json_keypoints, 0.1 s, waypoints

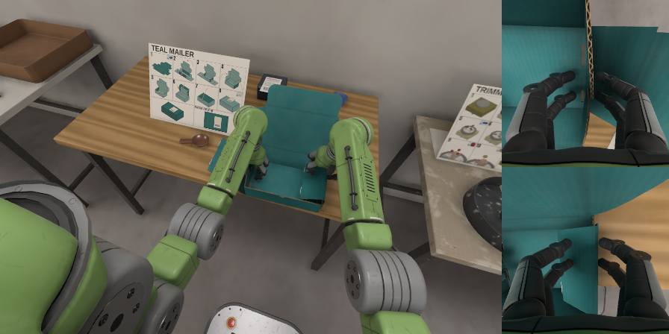R 618 -57 863, 29 8 -95, 5 -100 -7, 40, tips 18 -28 147, 18 28 147, -18 28 147, -18 -28 147. L 571 175 816, 7 1 -100, -5 100 0, 29, tips 18 22 147, 18 -23 147, -18 -22 146, -18 23 147. Base. Camera 104 23 1500, 57 19 -80, 31 -95 0
{"right": {"points": [582.8, -66.7, 977.7, 616.7, -27.7, 865.4, 619.4, -87.1, 861.4], "thumb": [18.3, -27.6, 146.7], "index": [18.4, 28.0, 146.9], "middle": [-18.4, 27.6, 146.5], "ring": [-18.4, -28.2, 146.7]}, "left": {"points": [562.1, 174.1, 936.1, 569.2, 199.4, 816.4, 571.8, 150.1, 816.3], "thumb": [18.1, 22.4, 146.8], "index": [18.4, -22.9, 146.6], "middle": [-18.4, -22.4, 146.5], "ring": [-18.4, 23.5, 146.7]}, "base": [0.0, 0.0, 0.000]}

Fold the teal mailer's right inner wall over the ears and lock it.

{"right": {"points": [582.9, -66.6, 977.1, 617.0, -27.9, 864.8, 619.7, -86.6, 860.8], "thumb": [18.3, -27.7, 146.7], "index": [18.4, 26.7, 146.7], "middle": [-18.4, 26.2, 145.8], "ring": [-18.4, -26.9, 146.5]}, "left": {"points": [562.3, 173.8, 935.7, 569.4, 197.6, 816.0, 571.9, 151.4, 816.0], "thumb": [18.1, 19.4, 146.8], "index": [18.4, -21.0, 146.6], "middle": [-18.4, -20.4, 146.5], "ring": [-18.4, 21.5, 146.7]}, "base": [0.1, 0.0, 0.000]}
